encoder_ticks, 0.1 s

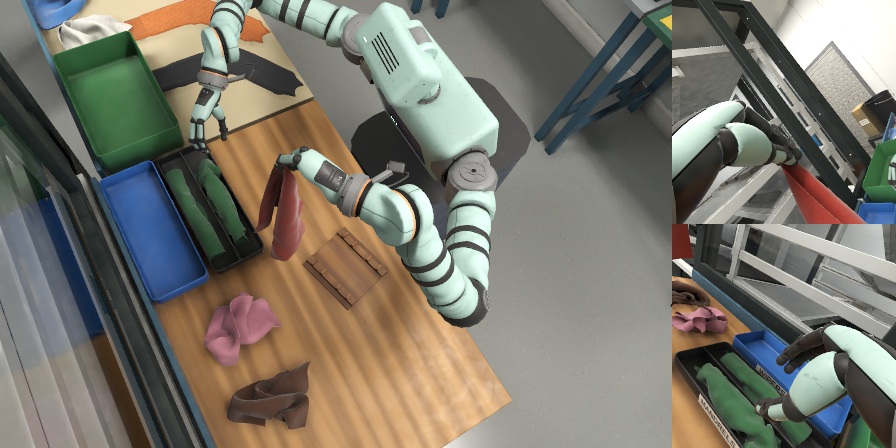R joints 94 79 -45 112 106 -60 60, 597 -121 967, 5 48 -87, 89 37 25, 42, tips 13 12 105, 18 67 105, 4 66 106. L joints 111 74 -24 91 129 -70 30, 554 140 1240, 31 -66 -69, -48 51 -71, 0, tips 11 -40 104, 18 -39 104, 3 -42 107. Torso joints 72. Base. Camera 741 506 1938, -27 -31 -91, -87 49 8
3118,2943,1539,3321,3258,1362,2733,42,13,12,105,18,67,105,4,66,106,3316,2890,1769,3087,3513,1251,2392,0,11,-40,104,18,-39,104,3,-42,107,72,0,0,2048

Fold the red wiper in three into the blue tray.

3097,2911,1557,3274,3341,1382,2660,41,13,13,105,18,66,105,4,65,106,3304,2884,1783,3083,3544,1242,2368,0,15,-62,95,15,-25,98,4,-31,101,72,0,0,2048
